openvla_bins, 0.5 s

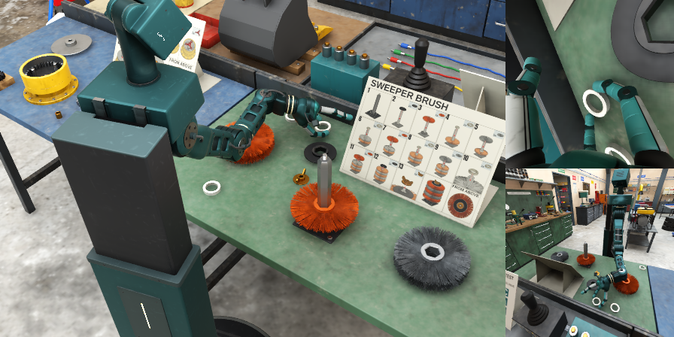R 245 -134 1925, 68 44 59, -73 36 58, 96, tips 0 -88 152, 12 7 153, -58 34 153. Base. Camera 1217, -7 -74 -66

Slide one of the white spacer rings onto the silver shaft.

128 129 128 128 128 128 129 128 128 128 128 128 128 144 120 129 128 128 128
